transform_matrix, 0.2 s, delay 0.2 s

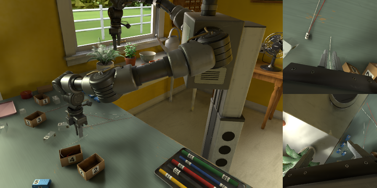R 535 -374 341, 0 0 -100, 0 100 0, 110. L 621 188 38, 0 0 -100, -77 64 0, 15. Base. Camera 250 924 654, 8 -89 -46, -100 -9 1
right matrix: -1.000 0.000 -0.001 0.535 0.000 1.000 0.000 -0.374 0.001 0.000 -1.000 0.341; gripper: 0.110
left matrix: -0.643 -0.766 0.003 0.621 -0.766 0.643 -0.003 0.188 0.001 -0.004 -1.000 0.038; gripper: 0.015
base: 0.000 0.000 0.000

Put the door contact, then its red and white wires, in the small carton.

right matrix: -1.000 0.001 -0.001 0.535 0.001 1.000 0.000 -0.374 0.001 0.000 -1.000 0.341
left matrix: -0.643 -0.766 0.004 0.620 -0.766 0.643 -0.003 0.187 0.000 -0.005 -1.000 0.011
